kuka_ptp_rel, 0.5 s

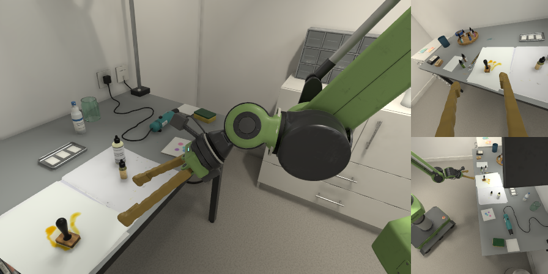R joints 34 23 151 32 43 149, 679 -318 172, 80 -11 -59, -23 -97 -12, 96. Torso joints 184. Camera 654 12 511, -27 -80 -53, -96 28 6

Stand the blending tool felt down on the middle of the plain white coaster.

PTP_REL {A1 -2.49, A2 10.74, A3 1.34, A4 -5.42, A5 -5.48, A6 1.57}
